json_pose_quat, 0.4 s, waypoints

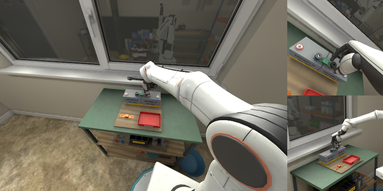R 538 401 142, -1 0 -100, 95 30 -1, 7, tips 3 48 178, 38 88 178, 8 63 114, -14 58 101, -30 56 91. Camera 16 192 644, 66 30 -69, 41 -91 0
{"arm": {"position": [0.538, 0.401, 0.142], "rotation": [0.004, -0.593, -0.805, 0.001], "gripper": 0.007, "thumb": [0.003, 0.048, 0.178], "index": [0.038, 0.088, 0.178], "middle": [0.008, 0.063, 0.114], "ring": [-0.014, 0.058, 0.101], "little": [-0.030, 0.056, 0.091]}}

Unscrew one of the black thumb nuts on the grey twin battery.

{"arm": {"rotation": [0.004, -0.593, -0.806, 0.001], "gripper": 0.006, "thumb": [0.021, 0.051, 0.175], "index": [0.023, 0.084, 0.176], "middle": [0.008, 0.063, 0.113]}}
